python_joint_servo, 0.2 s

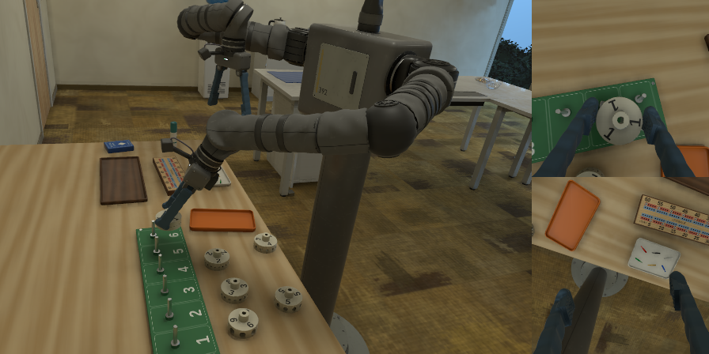R joints 95 50 -77 135 -119 124 -148, 348 -176 280, 0 0 -100, 20 -98 0, 124. L joints 87 27 -104 94 -129 59 25, 630 20 110, 41 -30 -86, -60 -80 0, 58. Camera 996 793 637, -58 -69 -44, -79 60 11
right.servo_j([1.655, 0.866, -1.336, 2.352, -2.074, 2.164, -2.586])
right.gripper.move(0.124)
left.servo_j([1.527, 0.470, -1.817, 1.642, -2.256, 1.027, 0.436])
left.gripper.move(0.058)

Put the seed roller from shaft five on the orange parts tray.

left.servo_j([1.539, 0.536, -1.837, 1.811, -2.151, 0.954, 0.212])
left.gripper.move(0.048)
